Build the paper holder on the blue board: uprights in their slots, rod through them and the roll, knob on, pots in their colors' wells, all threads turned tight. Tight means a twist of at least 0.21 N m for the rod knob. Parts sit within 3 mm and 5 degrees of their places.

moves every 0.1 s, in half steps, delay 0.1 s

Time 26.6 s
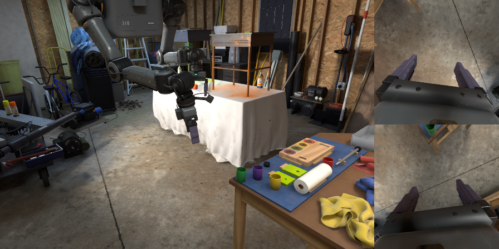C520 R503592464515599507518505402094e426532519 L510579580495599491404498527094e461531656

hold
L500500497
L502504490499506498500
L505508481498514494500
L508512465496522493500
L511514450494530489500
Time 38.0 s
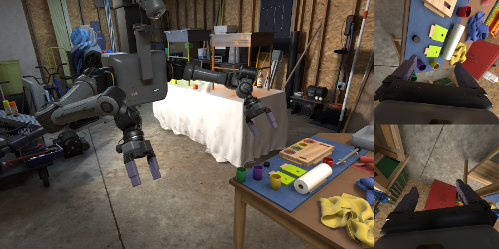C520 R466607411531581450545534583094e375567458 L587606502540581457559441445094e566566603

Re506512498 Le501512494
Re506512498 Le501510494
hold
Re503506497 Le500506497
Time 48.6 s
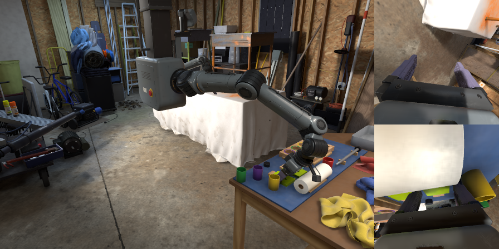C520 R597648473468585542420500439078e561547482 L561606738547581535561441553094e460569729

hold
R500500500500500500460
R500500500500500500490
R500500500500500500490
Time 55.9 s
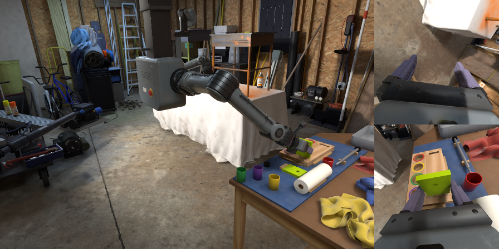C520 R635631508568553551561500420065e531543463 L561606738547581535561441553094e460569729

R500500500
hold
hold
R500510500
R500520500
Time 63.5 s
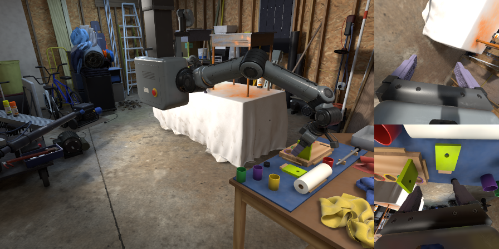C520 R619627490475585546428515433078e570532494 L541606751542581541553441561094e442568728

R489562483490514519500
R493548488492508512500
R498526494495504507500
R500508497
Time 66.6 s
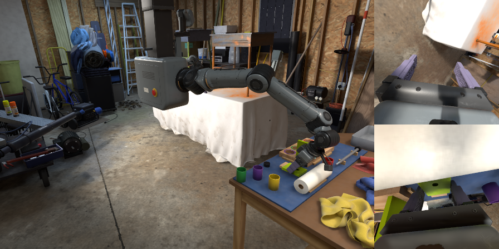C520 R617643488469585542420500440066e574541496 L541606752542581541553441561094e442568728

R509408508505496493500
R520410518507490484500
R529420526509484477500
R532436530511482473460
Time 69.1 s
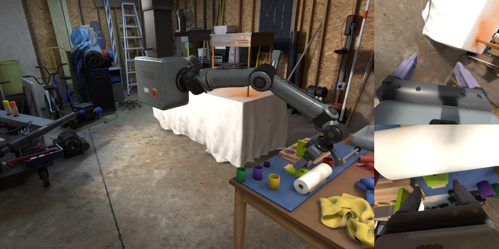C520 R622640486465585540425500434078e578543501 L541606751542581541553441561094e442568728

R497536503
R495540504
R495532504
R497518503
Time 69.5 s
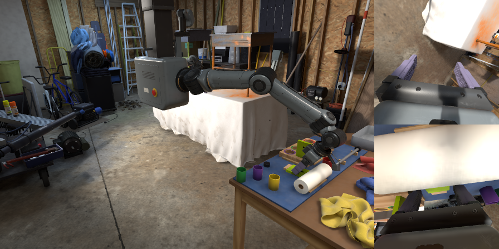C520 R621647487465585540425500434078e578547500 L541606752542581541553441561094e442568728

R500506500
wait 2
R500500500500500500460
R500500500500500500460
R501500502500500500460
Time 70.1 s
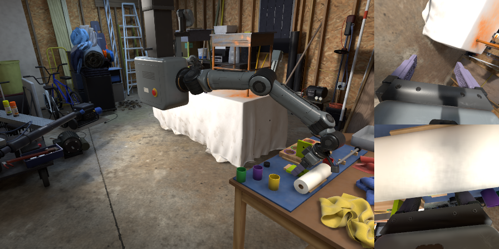C520 R621648487465585540425500434078e578548500 L541606751542581541553441561094e442568728

hold
R500500500500500500460
R500500500500500500490
R500500500500500500490
R500500500498500501490
hold
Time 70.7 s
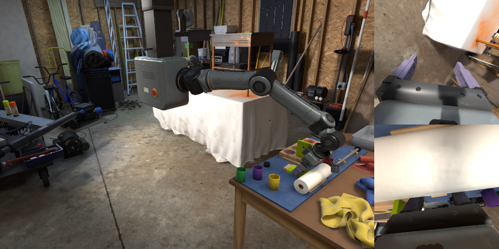C520 R621648487465585540425500434065e578548501 L541606751542581541553441561094e442568728

hold
hold
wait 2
R500474500
R500446500
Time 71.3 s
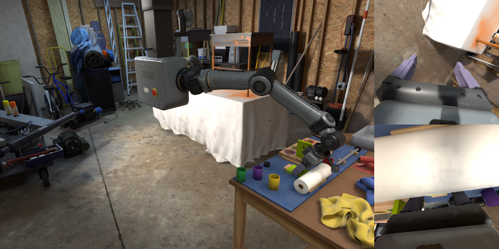C520 R621646487465585539425500434065e578546501 L541606752542581541553441561094e442568728

R504420502502498496500
R507404505503496495500
R514398514507492489500
R523400525510488481500
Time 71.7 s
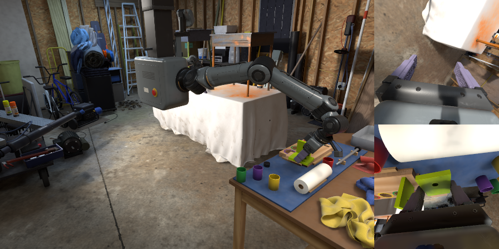C520 R623626488469586540427506432065e575532500 L541606751542581541553441561094e442568728

R530410530513484474500
R532420530511482473500
R532430530511482473500
R534438532512482470500
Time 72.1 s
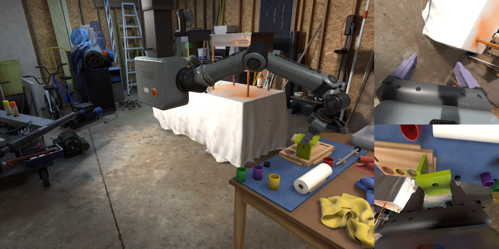C520 R630608495481587545440526424065e568520498 L541606751542581541553441561094e442568728

R534448532510482468500
R534454532509484470500
R535460533506484469500
R535464533506482469500
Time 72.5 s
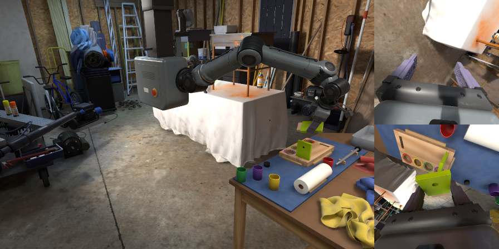C520 R637598502496587549459543420065e561516495 L541606751542581541553441561094e442568728

R534470532506482469500
R535476531505484468500
R534482532503484466500e481512477
R534486532502484467500e484516477
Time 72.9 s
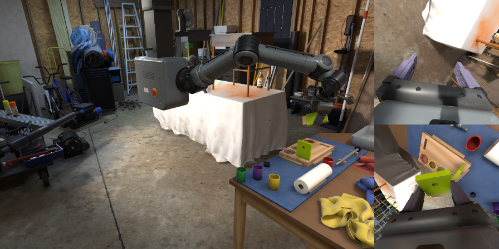C520 R645592510511584552482554417065e557516490 L541606751542581541553441561094e442568728

R534488532499484467500
R535492531499484467500
R534498529499484467500
R532504530499486467500
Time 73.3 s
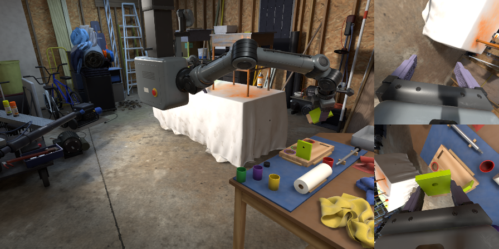C520 R652591517524580554506555416065e555519487 L541606752542581541553441561094e442568728

R535508531496486467500
R534512532493486467500
R534516532493486467500
R534522529493486467500
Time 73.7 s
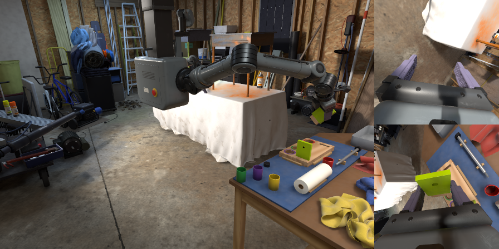C520 R660593524538574555529547416065e555523485 L541606752542581541553441561094e442568728

R534530529493488467500
R532532530491488466500
R532540530489488468500
R534546529489490468500
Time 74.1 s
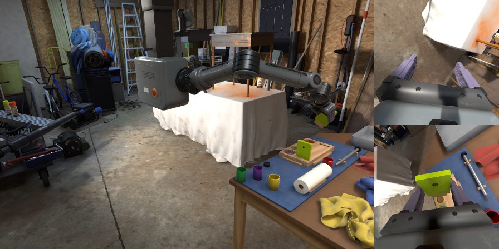C520 R667601531551567554547531418065e558530484 L541606751542581541553441561094e442568728

R532556530488490466500
R531564529488492466500
R530576527489492470500
R526580525488494473500
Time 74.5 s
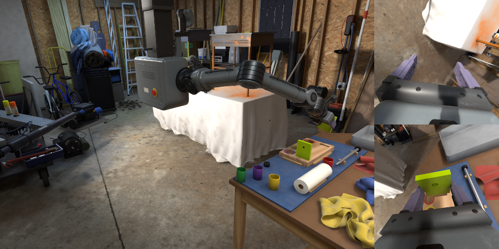C520 R675615537562557553558511419065e563541485 L541606751542581541553441561094e442568728

R520568518489496480500
R512548511493498488500
R505526503498498494500
hold
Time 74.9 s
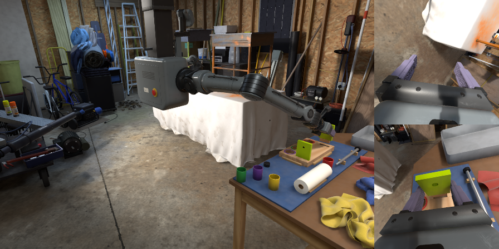C520 R677626540567553552561500421065e566551486 L541606752542581541553441561094e442568728

hold
hold
hold
R501512502
R503524500
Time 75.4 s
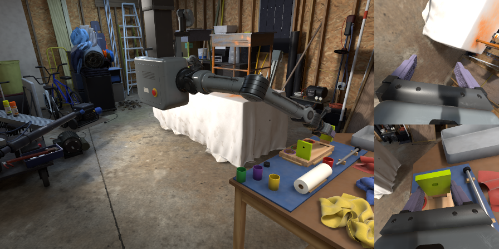C520 R678626540567553552561500421065e566552487 L541606752542581541553441561094e442568728

R500526500500500497500
R500522500
hold
hold
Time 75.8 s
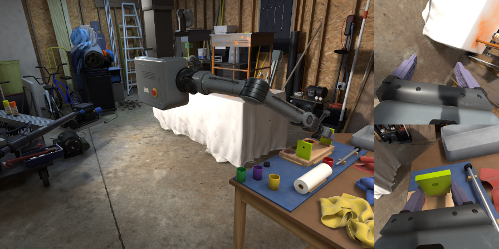C520 R678631540568552552561500421065e567556487 L541606752542581541553441561094e442568728

hold
hold
R500512500
R500520500
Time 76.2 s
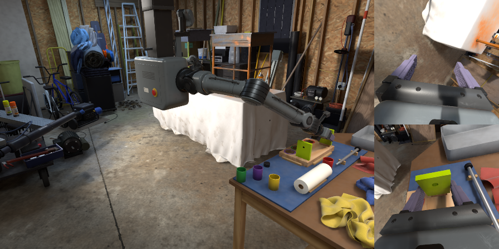C520 R678632540568552552561500421065e567556487 L541606751542581541553441561094e442568728

R500516500
hold
hold
R500502500498500501513
hold
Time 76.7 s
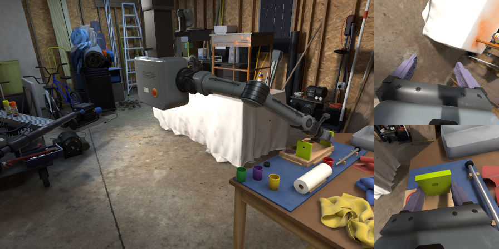C520 R678634540568552552561500421065e567558488 L541606751542581541553441561094e442568728

hold
hold
hold
hold
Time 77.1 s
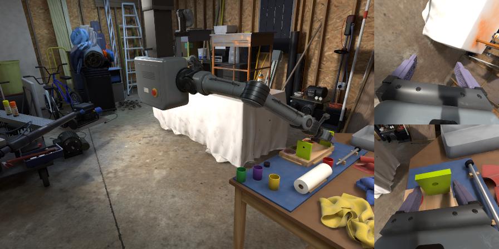C520 R678634540567553552561500421078e567558488 L541606751542581541553441561094e442568728

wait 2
R491486492
R479470484
R470454476
R466442474
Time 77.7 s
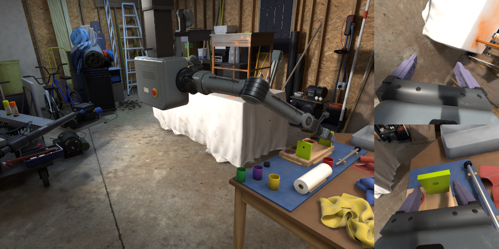C520 R675630538568553551561500421078e565548486 L541606752542581541553441561094e442568728

R472436479
R483436488
R493448495
R499462498
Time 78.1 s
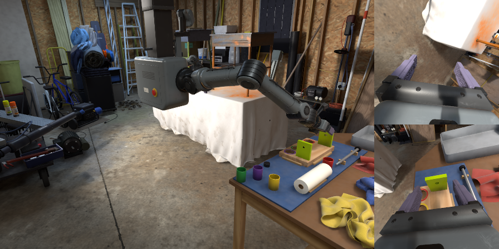C520 R669616534568553551561500421078e561534485 L541606751542581541553441561094e442568728

R500480500
hold
hold
B500500498
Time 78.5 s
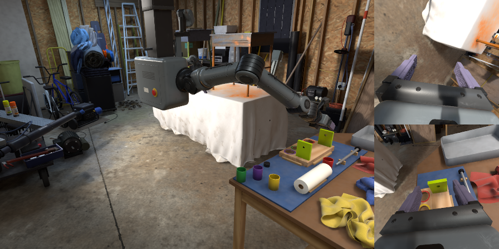C520 R669612534567553552561500421078e560532485 L541606752542581541553441561094e442568728

B500500492
B500500482
B500500473
B500500464
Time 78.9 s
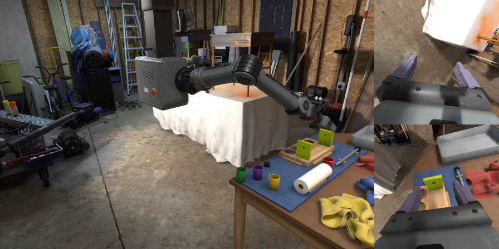C520 R666613523570553548557500418078e555532480 L549606747544581539556441558094e449568729

B500500456
B500500449
B500500442
B500500436
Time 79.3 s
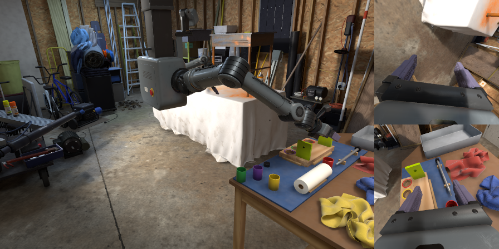C520 R653612493576553537543500410078e537532467 L572606732550581531565441549094e471568730

B500500430
B500500427
B500500424
B500500422
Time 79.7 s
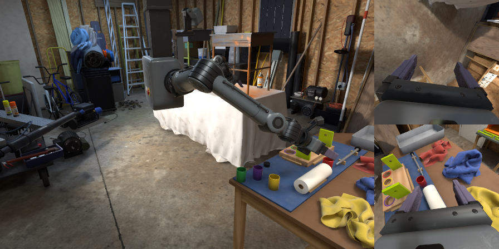C520 R626612452583553519522500402078e507532454 L601606704555581519574442533094e502568724

B500500421
B500500421
B500500423
B500500425
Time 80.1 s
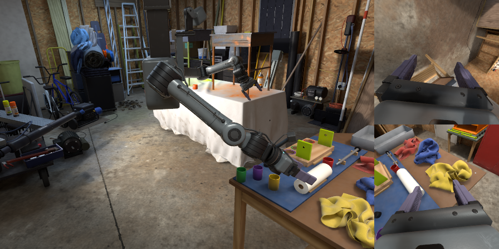C520 R588612417585553498498500400078e472532447 L624606667558581505580442514094e533568711

B500500429
B500500433
B500500439
B500500445
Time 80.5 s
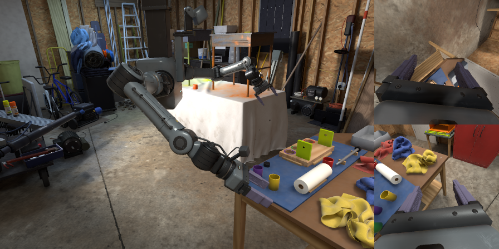C520 R548612394583553480477500403078e442532448 L637606631558581493581442497094e556568693

B500500452
R501500502 B500500460
B500500468
B500500477
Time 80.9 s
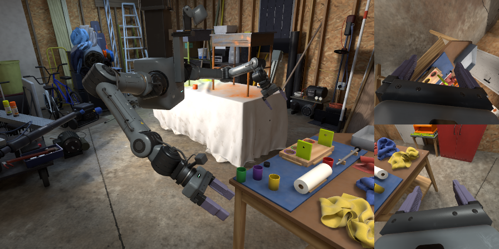C520 R523612385579553470465500406078e424532452 L640606609557581486580442487094e569568680

B500500486
hold
hold
hold
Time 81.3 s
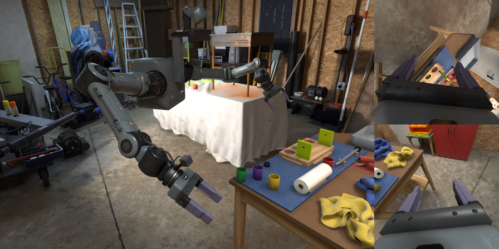C520 R518612384579553468462500407078e420532453 L641606604557581484580441485094e571568678

hold
hold
R513498510509504498500
R531498522517506496500
R544498531525510495500
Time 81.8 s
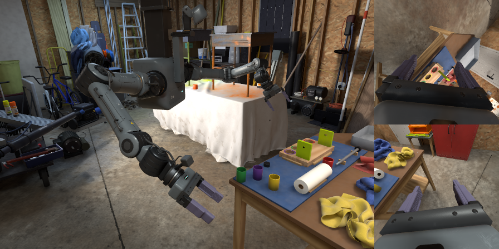C520 R520612385579553469461505408078e421533453 L641606604557581484580441485094e571568678

R552498538529512494500
R555500543532514495500
R557502541533514493500
R558504543533514493500
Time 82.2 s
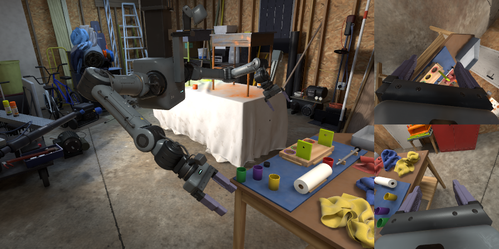C520 R531612394578557474453527416078e422538451 L641606605557581484580441485094e571568678

R558504543533516496500
R557504541532516497500
R557506541533514496500
R557506544533516496500
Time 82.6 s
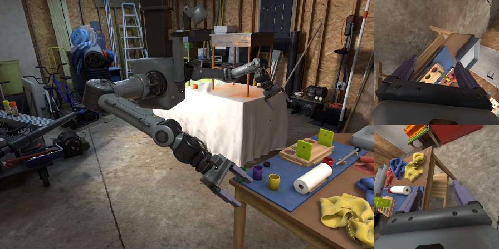C520 R544613403577560480445548432078e426550449 L641606605557581484580441485094e571568678

R557506541533516499500
R557508541533516499500
R558508543532516497500
R557508541533518499500
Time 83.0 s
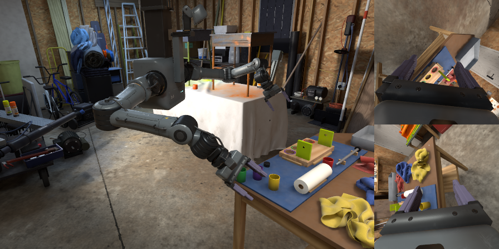C520 R557615413576563486439564454078e434567447 L641606604557581484580441485094e571568678

R557508541531518500500
R558508543531516500500
R558510543531518500500
R557512541533518502500
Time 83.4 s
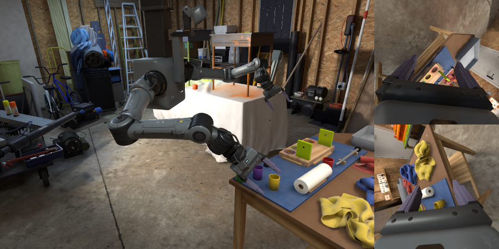C520 R569616422575566492434572479078e448579449 L641606605557581484580441485094e571568678

R555512543533518502500
R557510541531518503500
R557512541531518503500
R557512541531520503500
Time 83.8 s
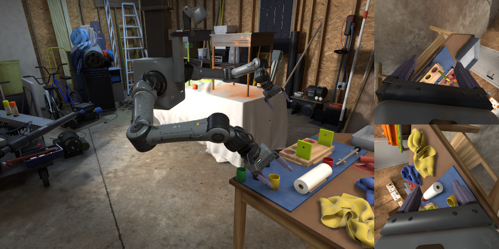C520 R582619432573569499432573507078e463585452 L641606605557581484580441485094e571568678

R555514543529520504500
R555514543529518504500
R557512541529520504500
R557514541531520506500
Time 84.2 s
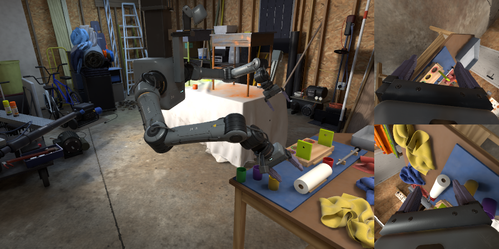C520 R594622441570571505432565534078e477588457 L641606605557581484580441485094e571568678

R557516541531520506500
R557516541529520507500
R555518543529520507500
R554518541526520507500
